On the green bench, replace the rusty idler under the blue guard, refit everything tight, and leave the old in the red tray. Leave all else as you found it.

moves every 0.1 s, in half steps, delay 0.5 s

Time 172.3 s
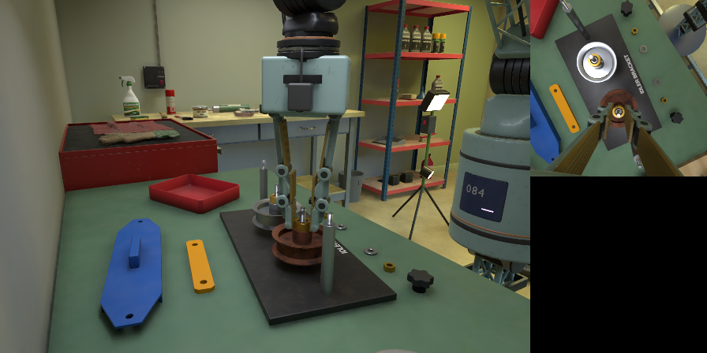C516 R516555383500600500596500472027e583386431

R502458501
R511460509501502498500
R527468520501506498500
R546478536500508500500
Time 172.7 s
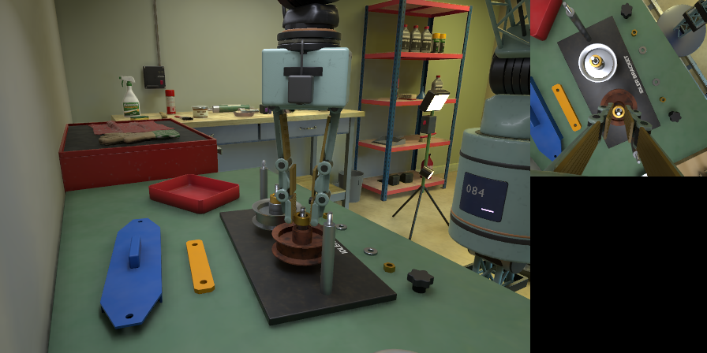C516 R516552383500600500596500472027e584385432

R563490552500510500500
R576502561501512498500
R578510562502512496500
R579522560502512496500
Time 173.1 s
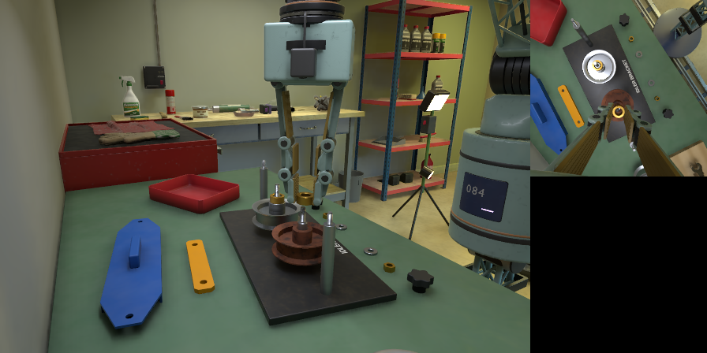C516 R517544385500600500596500471027e588380435

R573534558503510497500
R567550553503510497500
R559562546502512496500
R548578537502512496500
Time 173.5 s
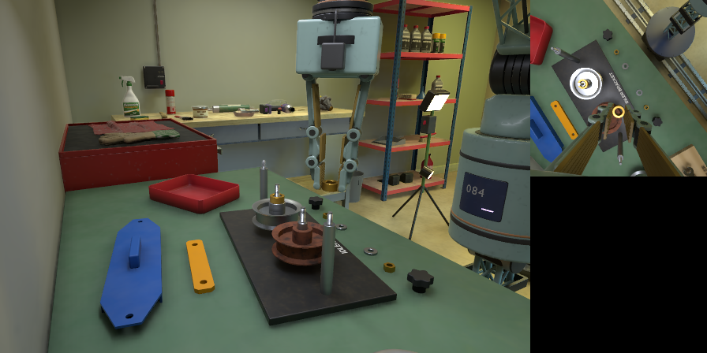C516 R531542395499600499593501463027e596371441

R532584526502510496500
R518580514503508499500
R508566507500506500500
R502546501500504500500
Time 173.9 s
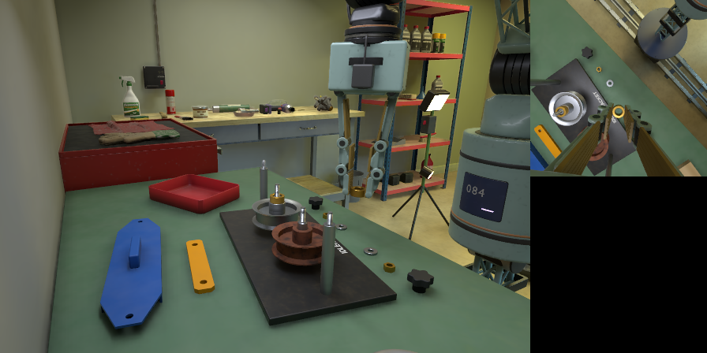C516 R546551407499600499590501456027e600367445

R500530500500502500500
R502516501
R502510501
hold
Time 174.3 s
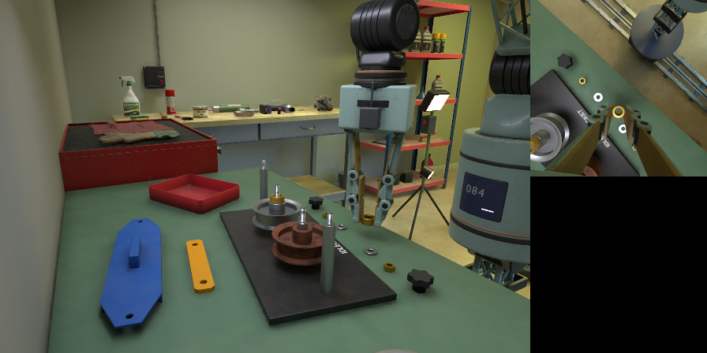C516 R552567412500600500587500450027e593374440

R500500500
hold
hold
R500502500499500502512
